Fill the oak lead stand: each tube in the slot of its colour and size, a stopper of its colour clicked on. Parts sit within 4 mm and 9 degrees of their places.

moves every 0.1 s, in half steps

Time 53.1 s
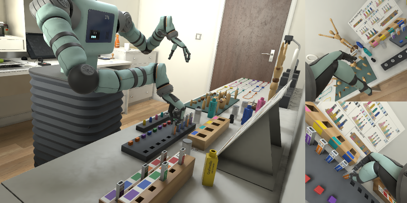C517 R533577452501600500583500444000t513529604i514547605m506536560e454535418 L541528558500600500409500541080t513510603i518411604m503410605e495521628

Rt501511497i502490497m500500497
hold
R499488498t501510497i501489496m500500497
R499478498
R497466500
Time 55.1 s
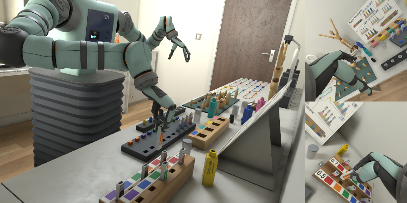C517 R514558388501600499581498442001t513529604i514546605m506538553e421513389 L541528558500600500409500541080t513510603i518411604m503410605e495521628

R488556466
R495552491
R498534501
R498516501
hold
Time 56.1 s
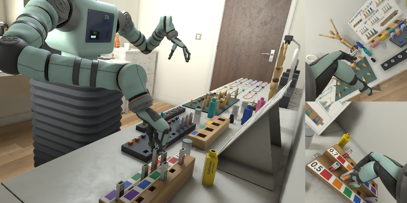C517 R513570383502600499581498441000t513529604i514547605m506538553e419518391 L541528558500600500409500541080t513510603i518411604m503410605e495521628

R498504501
R500504500
R500504500
R498504501
hold
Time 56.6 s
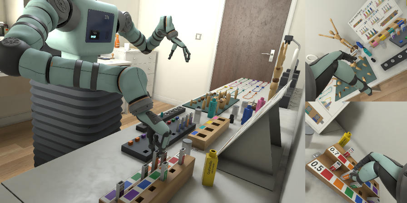C517 R513572383501600499581498441000t513529604i514547605m506538553e419519391 L541528558500600500409500541080t513510603i518411604m503410605e495521628

R497500500
hold
R498496501
R498496501
R498504501
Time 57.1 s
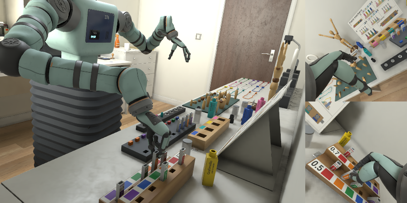C517 R513573383502600499581498441000t513529604i514547605m506538553e419519391 L541528558500600500409500541080t513510603i518411604m503410605e495521628

R498514501
R498516501499500498500
R498516501t502508498i501492498
R498512501t500503499i500497499
R497506500t500499500i500500499
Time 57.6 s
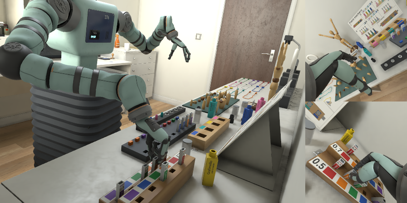C517 R513577383502600498581497441001t513529604i514547606m506538553e419522393 L541528558500600500409500541080t513510603i518411604m503410605e495521628

Rt500499500i500501500
R497496500t500498500i500502500
R498484501t500498500i500502500
R499474506t500496500i500504500
R505466526t500497500i500505500m500500502e509488495
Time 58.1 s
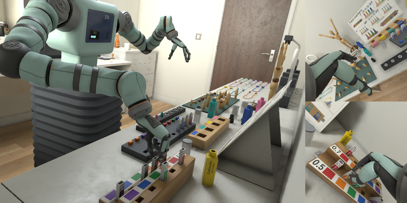C517 R513574384502600498581497441007t513525604i514551606m506538553e419521392 L541528558500600500409500541080t513510603i518411604m503410605e495521628

R515462552t500499500i499504500m500499504e520494499
R524470575m500500505
R529484592501498502500
R531492598m500500504
R531496600m499501503
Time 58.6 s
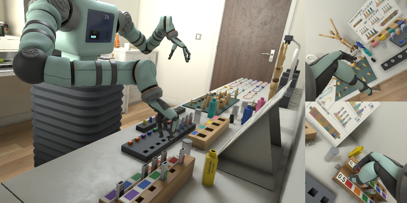C517 R521569407502600499581498442008t513524604i513554606m506537559e428524396 L541528558500600500409500541080t513510603i518411604m503410605e495521628

R528496600m500500502
R530496599m500500502
R530496599501498502500e560522544
R530496599e560518547
R530498599m500500501e558520554
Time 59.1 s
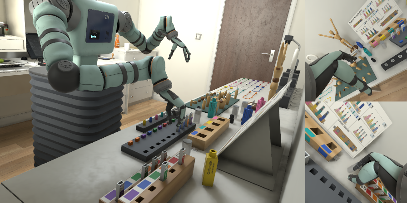C517 R530569434501600499582499442008t513525604i513554606m506537561e444532407 L541528558500600500409500541080t513510603i518411604m503410605e495520628

R529498597503498500500
R529498597
R528498593
R521502575
R515506554500498500500
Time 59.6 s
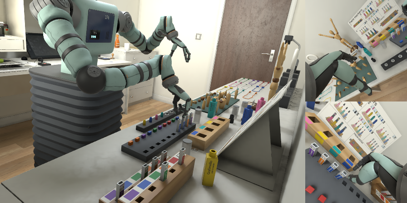C517 R538570458500600500582500443008t513525604i513554606m506537562e458536424 L541528559500600500409500541080t513510603i518411604m503410605e495520628

R507508528e516498518
R501508507e507496502
hold
hold
hold
hold
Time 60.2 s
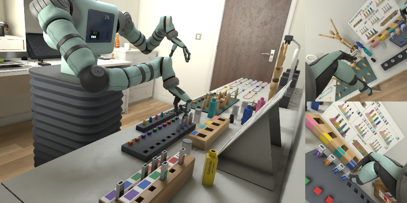C517 R538572460500600500583500444008t513525604i513554606m506537562e460536427 L541528558500600500409500541080t513510603i518411604m503410605e495521628

R496506498500502500500
R495514497t499502500i500496500
R495518497t499504500i500494500
R498520497i501494500
R498514497t500504500i501494500
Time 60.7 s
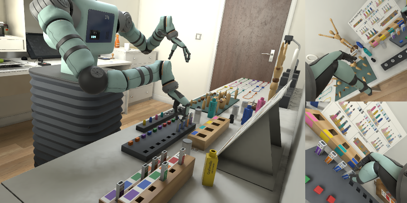C517 R538576460500600500582500443003t512527604i513549606m506537562e459537427 L541528558500600500409500541080t513510603i518411604m503410605e495521628

R497506500t500504500i501494500
Rt500501500i500497499
Rt501505498i501493497m500499499
Rt501509497i502489495m500500497
Rt502512496
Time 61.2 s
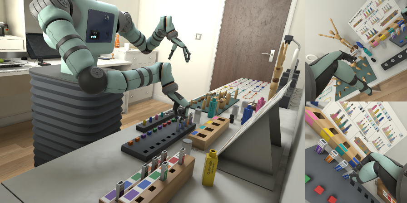C517 R538577460500600500582500443001t512527605i514545606m506537561e459537427 L541528558500600500409500541080t513510603i518411604m503410605e495521628

Rt502516496i502490496m500500497
Ri502489496m500500497
Rt501513496i502487496
R497488500
R497478500m500500497
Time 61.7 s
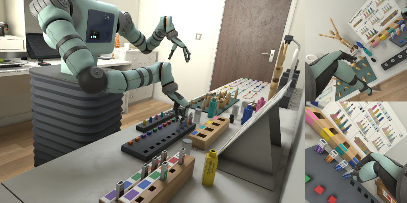C517 R538576460500600500582500443000t512530604i515547607m506537557e459537427 L541528558500600500409500541080t513510603i518411604m503410605e495521628

R497466500
R497456492
R489454463500502500500t502512496m500501498e493486472
R481460431e477484449
R476468412e464482439
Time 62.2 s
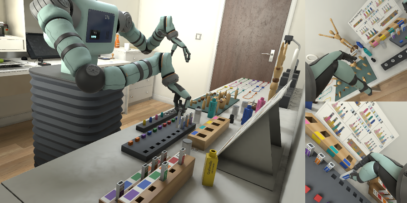C517 R536566452500600500582500443000t512530604i515547607m506538553e457535421 L541528559500600500409500541080t513510603i518411604m503410605e495521628

R474472403e458480437
R472474400e454478439
R472476400500502500500e454476442
R475476400e454472445
R473474401
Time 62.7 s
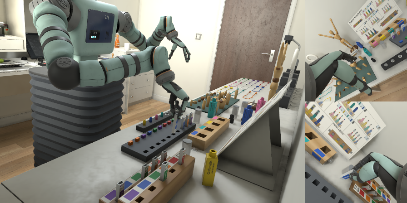C517 R529560425500600500581500442000t512530604i515547607m506538553e444528404 L541528558500600500409500541080t513510603i518411604m503410605e495521628

R473476401498502501500
R473476401t504512496i501486494
R473476401
R473476401
R473476401
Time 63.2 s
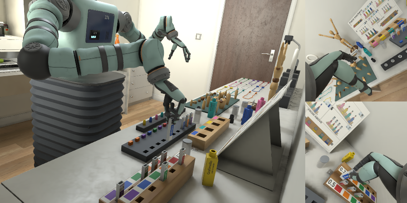C517 R522554398500600500581500441000t514529605i513546606m506538553e431520394 L541528558500600500409500541080t513510603i518411604m503410605e495521628

R473476401498502501500
R474474403
R474476403t500512496i502487495
R473482401
R473490404500502500500
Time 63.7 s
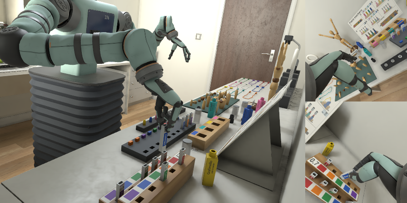C517 R515549371499600500581501441001t514529605i513546606m506538553e422512389 L541528558500600500409500541080t513510603i518411604m503410605e495521628

R477518416
R481546434
R489558463
R497554490
R500534503
